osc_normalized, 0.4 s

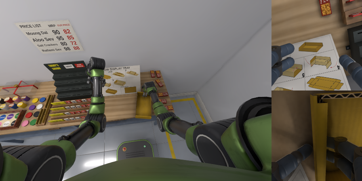R 611 -160 21, -8 14 -99, -99 13 10, 12, tips 0 -15 144, 12 15 146, -12 14 146. L 599 231 299, 0 0 -100, 36 93 0, 68, tips 0 43 146, 12 -42 147, -12 -42 147. Base. Camera 103 -8 945, 52 -6 -85, -12 -99 0

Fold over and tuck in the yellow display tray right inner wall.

[0.000, 0.000, 0.000, 0.000, 0.000, 0.000, 0.02, 0.000, -0.139, 0.007, 0.000, 0.136, 0.007, 0.000, 0.132, 0.006, 0.000, 0.000, 0.000, 0.000, 0.000, 0.000, -0.08, 0.000, 0.000, 0.000, 0.000, 0.000, 0.000, 0.000, 0.000, 0.000, 0.000, 0.000, 0.000]
